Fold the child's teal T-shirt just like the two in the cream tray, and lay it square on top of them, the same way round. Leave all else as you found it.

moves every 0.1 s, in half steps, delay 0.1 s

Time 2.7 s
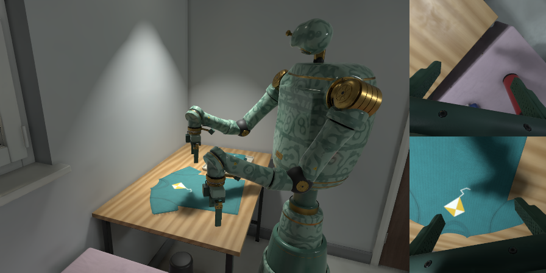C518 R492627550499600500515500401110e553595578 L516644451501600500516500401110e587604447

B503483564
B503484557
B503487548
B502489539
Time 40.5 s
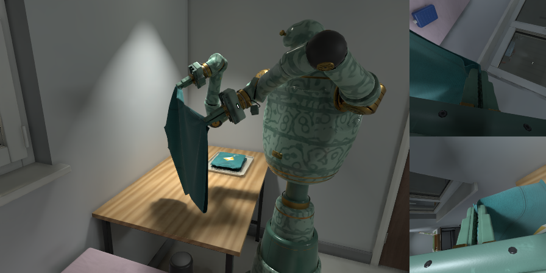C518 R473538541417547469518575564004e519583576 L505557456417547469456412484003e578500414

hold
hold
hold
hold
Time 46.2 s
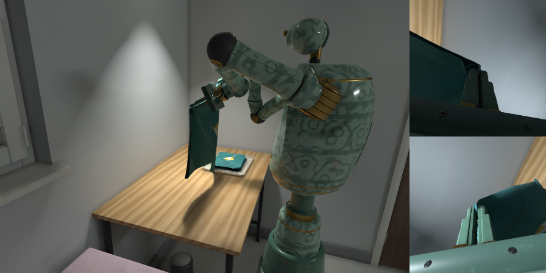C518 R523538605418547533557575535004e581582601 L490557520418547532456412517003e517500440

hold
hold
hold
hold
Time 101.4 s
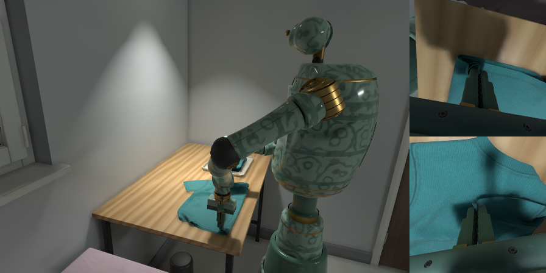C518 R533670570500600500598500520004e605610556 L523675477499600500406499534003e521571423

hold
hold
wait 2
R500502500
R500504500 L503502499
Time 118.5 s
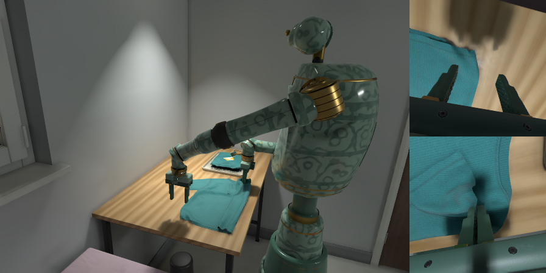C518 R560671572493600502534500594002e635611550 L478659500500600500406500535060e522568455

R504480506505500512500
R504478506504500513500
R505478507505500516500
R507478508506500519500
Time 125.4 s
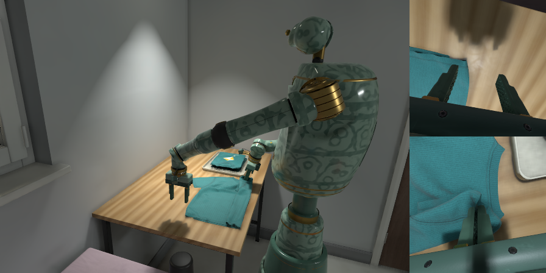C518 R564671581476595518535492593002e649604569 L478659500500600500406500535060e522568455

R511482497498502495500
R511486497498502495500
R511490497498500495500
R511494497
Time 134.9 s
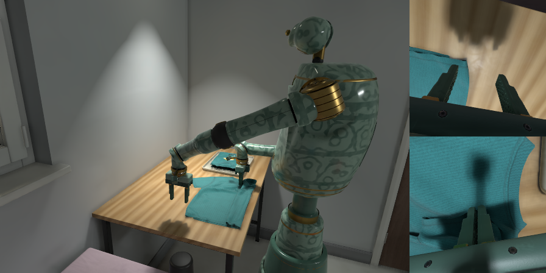C518 R557679580500600500535500594003e622612549 L478659500500600500406500535060e522568455

R498502495
hold
R500502496
hold
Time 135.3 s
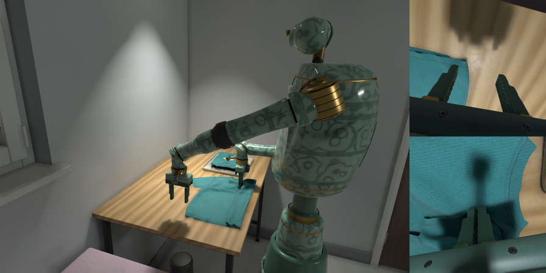C518 R557679580500600500535500594003e621612549 L478659500500600500406500535060e522568455

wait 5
R500500500
R498498499
R496494500
R496490500
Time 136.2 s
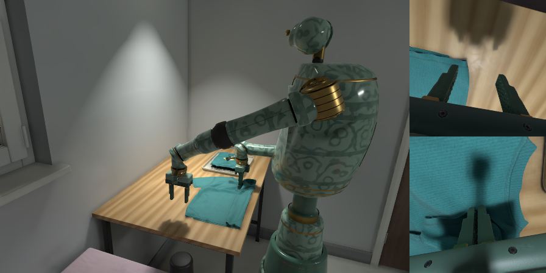C518 R556679579500600500535500594003e621612548 L478659500500600500406500535060e522568455

R493488501
R493486501
R492484503
R492486503
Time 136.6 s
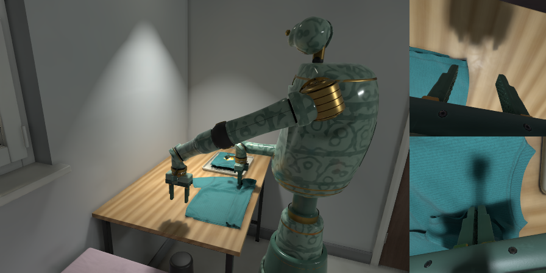C518 R555677579500600500535500594003e621612549 L478659500500600500406500535060e522568455

R493488501
R496488500
R497490501
R497494501
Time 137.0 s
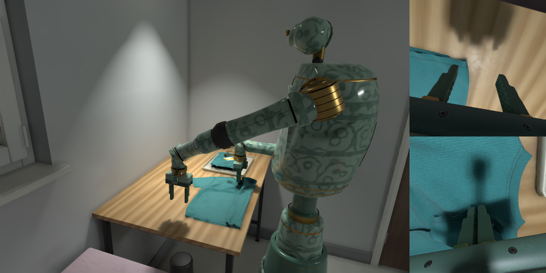C518 R554674580500600500535500594003e620612550 L478659500500600500406500535060e522568455

hold
hold
hold
R498496499500498500500
R495494497500496500500
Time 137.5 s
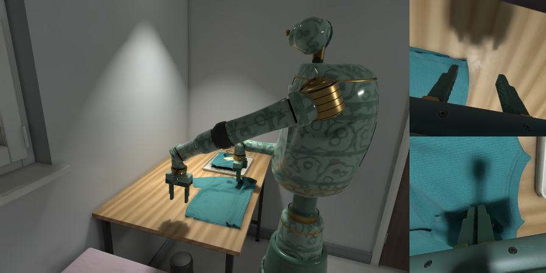C518 R553673580500600500535500594003e620612551 L478659500500600500406500535060e522568455

R490490497500494500500
R487488498500490500500
R486488497500488500500
R484486496500486500500
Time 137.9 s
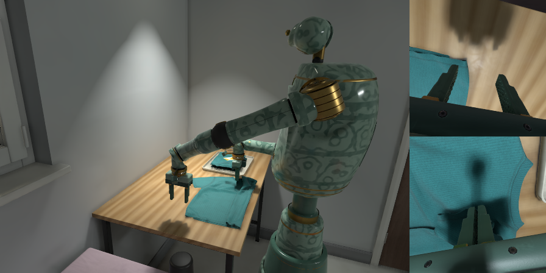C518 R551671580500600500529500596003e619612552 L478659500500600500406500535060e522568455

R483488494500484500500
R480488494500484500500
R480492494500486500500
R480494494500486500500
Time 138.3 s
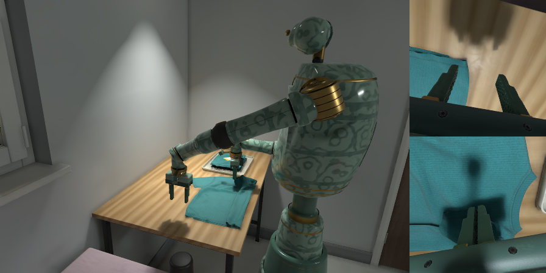C518 R548669578500600500520500598003e616612555 L478659500500600500406500535060e522568455

R481496493499484502500
R480498492499484502500
R480502490500484500500
R479504489500484500500
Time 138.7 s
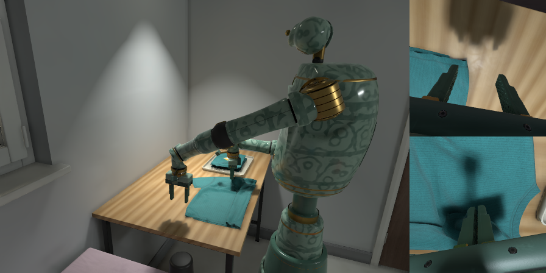C518 R543668577500600500508500600003e614611556 L478659500500600500406500535060e522568455

R479504489500484500500
R480506490500484500500
R480506490500484500500
R482508491500484500500
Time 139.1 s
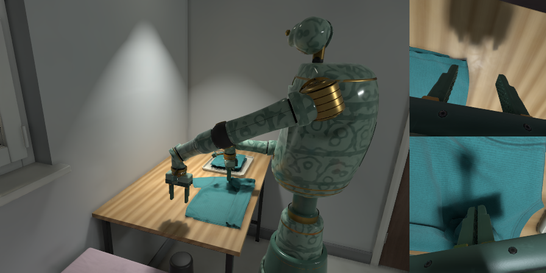C518 R538670575500600500496500600003e610611557 L478659500500600500406500535060e522568455

R484510492500486500500
R483512494499486502500
R487514495499490502500e483498485
R488514496500492500500e483498480
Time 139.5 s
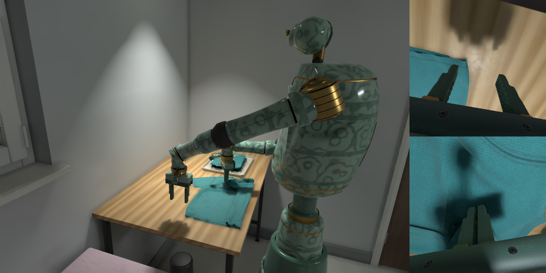C518 R535672573500600500485500599003e606610557 L478659500500600500406500535060e522568455

R491514495500494500500
R492516498500494500500
R496512500500496500500
R497508501500496500500
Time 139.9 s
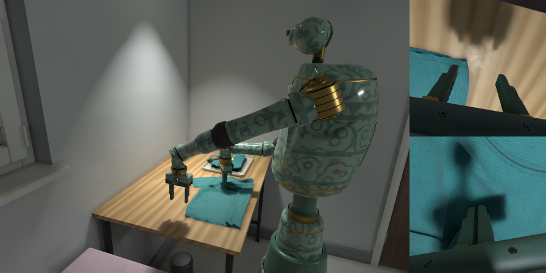C518 R533675573500600500481500598003e603610554 L478659500500600500406500535060e522568455

hold
hold
hold
R504494502
R505488503502502501500
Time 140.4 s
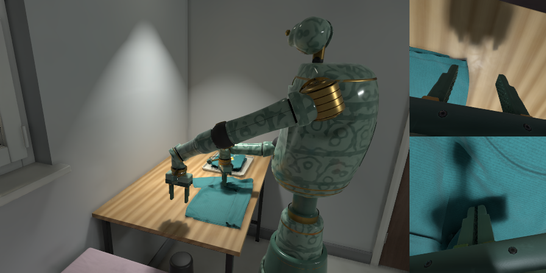C518 R533676573500600500480500598003e602610554 L478659500500600500406500535060e522568455

R509482505502504501500
R511476505500504500500
R514474507500506500500
R513474509500506500500
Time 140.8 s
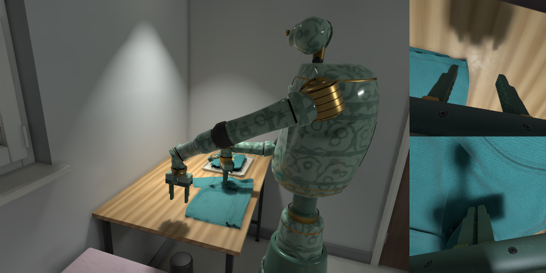C518 R534673574500600500482500598003e604610555 L478659500500600500406500535060e522568455

R512476511500506500500
R511480510500506500500
R511484510500506500500
R509488509498506499500
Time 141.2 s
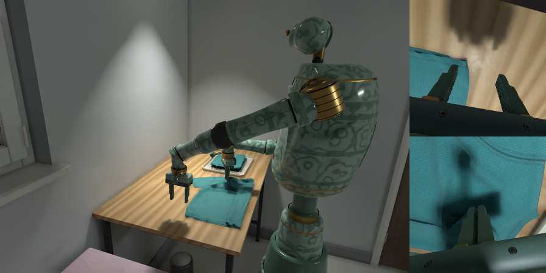C518 R537668576499600501486499599003e607610557 L478659500500600500406500535060e522568455

R507490508498508499500
R505494507500508500500
R504496506500506500500
R501498507500504500500
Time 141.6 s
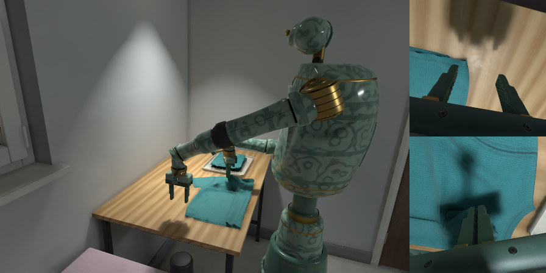C518 R538666578500600500491500600003e609611557 L478659500500600500406500535060e522568455

R497506510
R495514511
R492518507
R492518507
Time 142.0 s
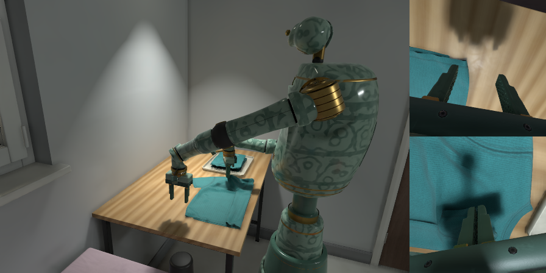C518 R538667579500600500493500600003e607610558 L478659500500600500406500535060e522568455

R494518504
R493518501500498500500
R492520498
R493520496502496501500
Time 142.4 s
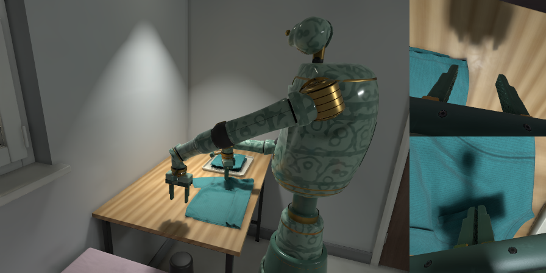C518 R536671580500600500493500600003e605610557 L478659500500600500406500535060e522568455

R496516495
R496512495500498500500
R497510496
R497508496
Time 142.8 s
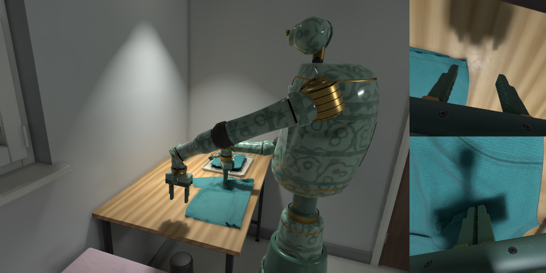C518 R535675580500600500491500600003e603610556 L478659500500600500406500535060e522568455

hold
hold
hold
R501500507500498500511
R501498512500500500521
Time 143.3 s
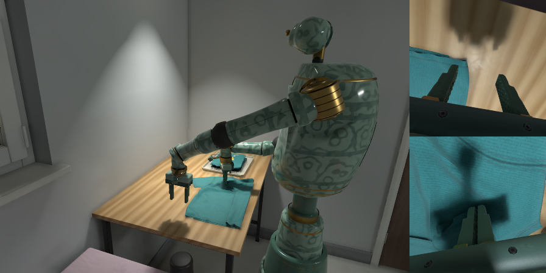C518 R534676579500600500491500600003e602610555 L478659500500600500406500535060e522568455

R498496513e494498499
R496490507500502500506
R494476504500502500500
R494462504500504500500
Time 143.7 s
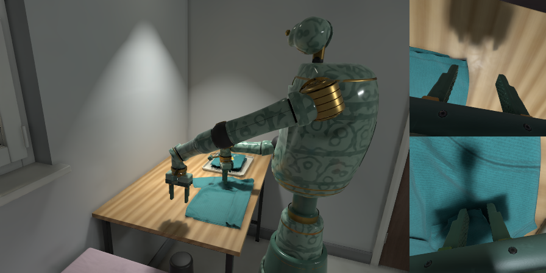C518 R534675581500600500491500600030e601609556 L478659500500600500406500535060e522568455

R494456504500508500500
R491458504500510500503
R487462503500512500500
R485464503500514500500
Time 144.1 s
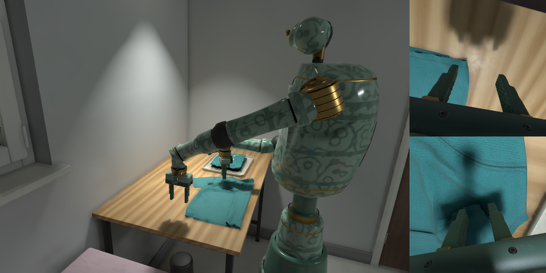C518 R532667582500600500496500600033e601609557 L478659500500600500406500535060e522568455

R480466503500516500500
R478468504500516500500
R474468502500516500500
R474470502500516500503
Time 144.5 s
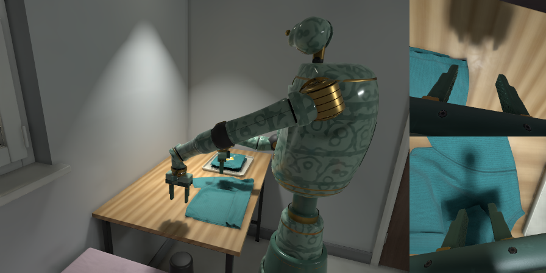C518 R529661583500600500505500600033e597608559 L478659500500600500406500535060e522568455

R475474501500514500500
R479478502500512500500
R484484501500508500500
R487488500500506500500
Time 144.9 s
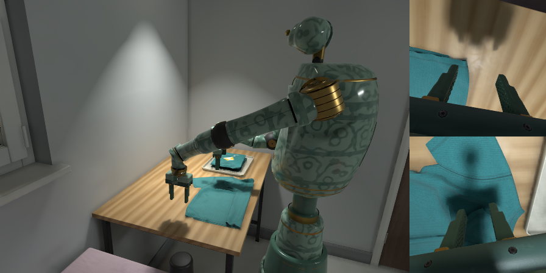C518 R523655583500600500517500599036e592606560 L478659500500600500406500535060e522568455

R494494499
hold
hold
R500498500
Re501506507 L500498500e494498495
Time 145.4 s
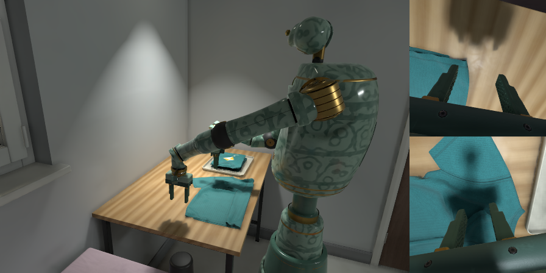C518 R521653583500600500520500598036e590605560 L478659500500600500406500535060e522568455

Re502514510 Le488498489
Re501520512 Le482502482
Re502524514 Le480504478
R500496500e502530519 L501496498e479508476
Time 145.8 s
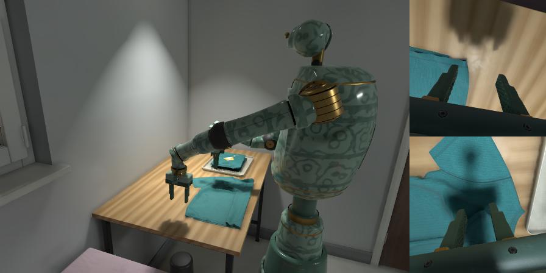C518 R521653583500600500520500598036e590607561 L478659500500600500406500535060e520568453

R500496500e500532522 Le477508475
Re499536529 Le476510476
Re499538533 Le476512476
Re497536537 Le478514477
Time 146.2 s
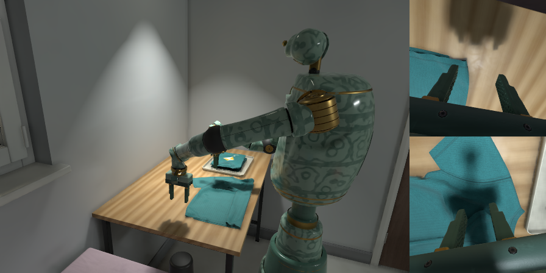C518 R521653583500600500520500598036e590614566 L478659500499600500406499535060e515570448

Re496532538 Le481512481
Re496530543 Le481512484
Re495528545 L503500499e481514484
R500500500e494526546 Le483514485
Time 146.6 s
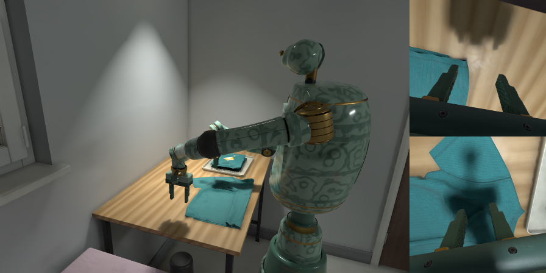C518 R521653583500600500520500598036e590621574 L478659500500600500406500535060e511572444

Re493522548 Le482514486
R500500500e494516546 L500500500e486512488
R500500500e494510542 Le488512492
Re496506534 Le491510495
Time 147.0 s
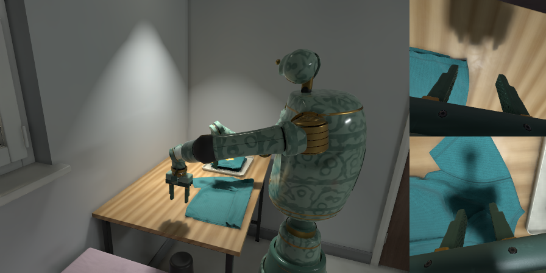C518 R521653583500600500520500598036e589626583 L478659500499600500406499535060e507575440

Re499502524
hold
hold
hold
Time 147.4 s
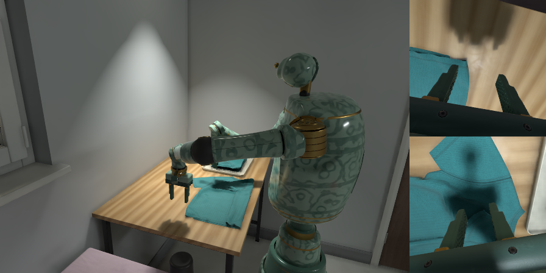C518 R521653583500600500520500598036e588627589 L478659500500600500406500535060e506576439

hold
hold
R497502501500506500500
R492502503500512500500 L503502499500500500497
R487500504500518500500
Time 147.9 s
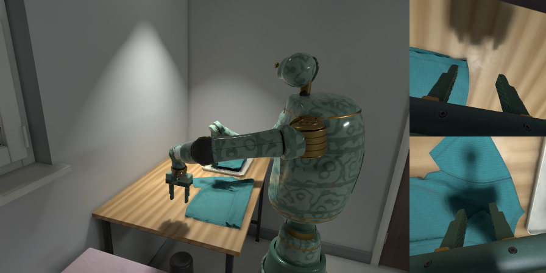C518 R521653583500600500521500598036e588627588 L478659500500600500406500535060e506576439

R484500505500524500500 L502502501
R478500507502532501500 L504500502
R476502508502536501500e478500486 L505502503
R475504510500538500500e476500485 L506504501
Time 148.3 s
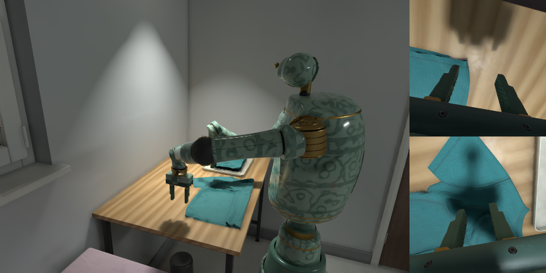C518 R517653585500600500538500593036e585627585 L479659501500600500406500535057e506576440

R472504510500540500500 L505504503500500500496
R473506509500540500500 L505504503
R475506510502540501497 L507506504
R475508510502538501500 L507508504
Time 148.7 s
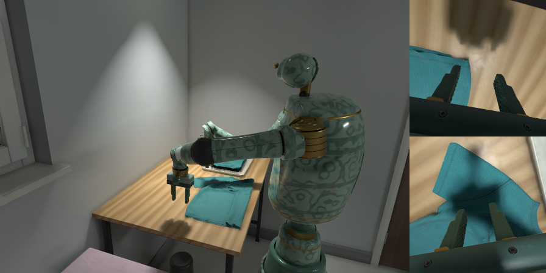C518 R512654586500600500559500581036e579627581 L479660501500600500406500535053e506577440

R475508510502538501500 L509508505500500500496
R476510508500540500500 L507508504
R476510508500540500500 L509508505
R475510510502540501500 L509510505
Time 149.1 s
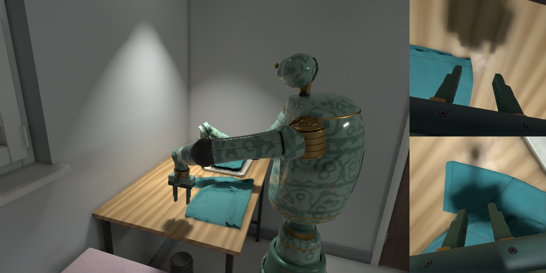C518 R507656588500600500579500561033e573626573 L481662502500600500406500535049e506578441

R475510510502538501500 L509510505500500500497
R475512510502538501500 L509510505
R475512510502540501500 L509510505500500500497
R476514508502540501500 L509512505
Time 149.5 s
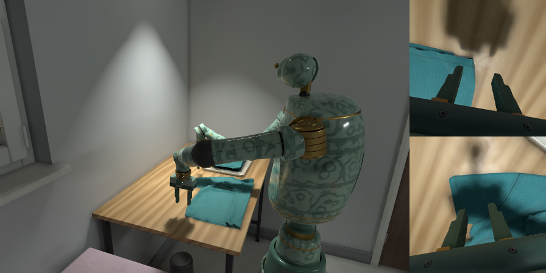C518 R501659590500600499594500535033e566623566 L482664503500600500406500535046e507579442

R476518508502538501500e477482488 L508514506500500500496
R477522510502538501500 L508516506
R477528510502540501500 L510520507500500500497
R478536509502540501500 L510524507
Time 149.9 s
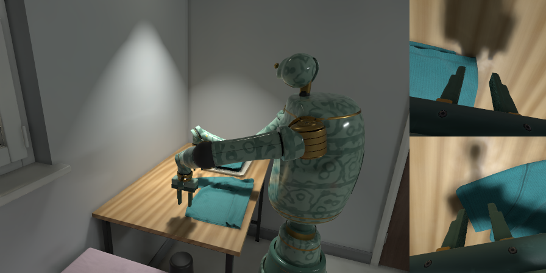C518 R495663593500600500600500504033e561619562 L484667504500600500406500535039e507581443

R478540509500538500500 L512526506500500500497
R482538509500534500500 L511524505
R483532507502530501500 L508520506
R488524505502522501500 L506514505
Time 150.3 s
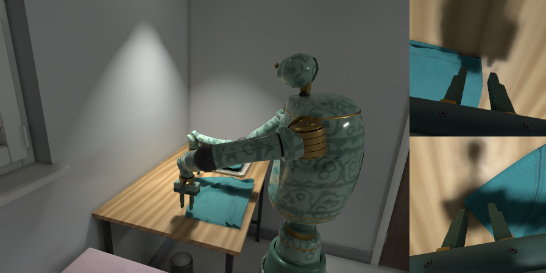C518 R491671594501600499597499477033e555614562 L486673506500600500406500534033e508585445

R491516504501514503500 L507510504
R496508503499508502500
hold
hold
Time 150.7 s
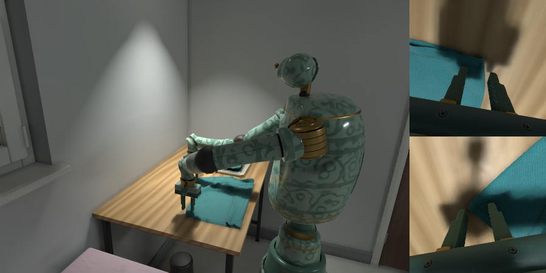C518 R489675595500600500594500466033e554611564 L487675507500600500406500535033e509587446

hold
R500506500 L500506500
R500512500 L500514500
R500516500 L500518500
